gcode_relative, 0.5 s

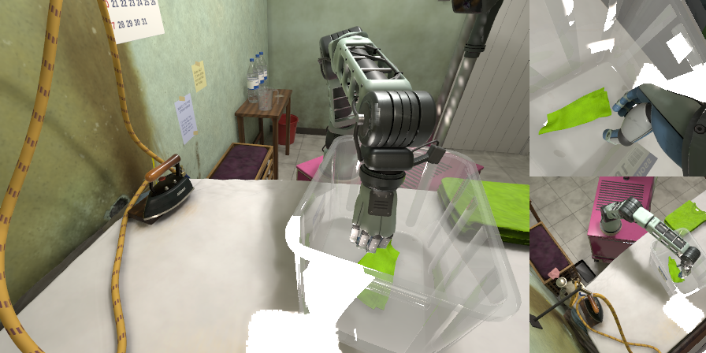R 723 437 963, -33 -37 -87, 58 65 -49, 33, tips 12 16 104, 17 62 105, 3 62 105, -10 62 102, -23 64 91. Camera 1065 638 1327, -41 -72 -57, -86 52 -3

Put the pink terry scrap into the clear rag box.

G91 G1 X-2.4 Y-3.2 Z17.8 A0.0 B0.1 C-0.5 S48.3
M100 (thumb) 0.1 -7.7 0.0
M100 (index) 0.2 7.6 0.7
M100 (middle) 0.1 9.5 0.0
M100 (ring) 0.0 8.8 0.0
M100 (little) -0.1 8.9 0.0
